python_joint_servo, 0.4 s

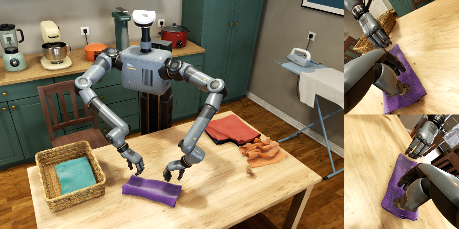R joints 75 22 -97 83 90 -28 -17, 501 146 837, 1 0 -100, 3 100 0, 32, tips 16 22 124, 26 71 125, 6 72 124, -15 71 121. L joints 56 81 -87 89 140 -48 -96, 474 363 835, 1 0 -100, -10 99 0, 33, tips 17 -22 124, 26 -71 125, 6 -72 124, -15 -72 121. Torso joints 718. Base. Camera 1532 722 1915, -80 -29 -53, -36 93 3
right.servo_j([1.309, 0.378, -1.686, 1.443, 1.577, -0.482, -0.304])
right.gripper.move(0.032)
right.move_thumb(0.016, 0.022, 0.124)
right.move_index(0.026, 0.071, 0.125)
right.move_middle(0.006, 0.072, 0.124)
right.move_ring(-0.015, 0.071, 0.121)
left.servo_j([0.975, 1.417, -1.526, 1.550, 2.444, -0.838, -1.675])
left.gripper.move(0.033)
left.move_thumb(0.017, -0.022, 0.124)
left.move_index(0.026, -0.071, 0.125)
left.move_middle(0.006, -0.072, 0.124)
left.move_ring(-0.015, -0.072, 0.121)
torso.move(0.718)
base.move(0.000, 0.000, 0.000)

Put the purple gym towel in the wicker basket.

right.servo_j([1.249, 0.293, -1.629, 1.307, 1.695, -0.549, -0.563])
left.servo_j([0.924, 1.385, -1.513, 1.487, 2.450, -0.862, -1.757])
left.move_middle(0.006, -0.071, 0.124)
torso.move(0.721)
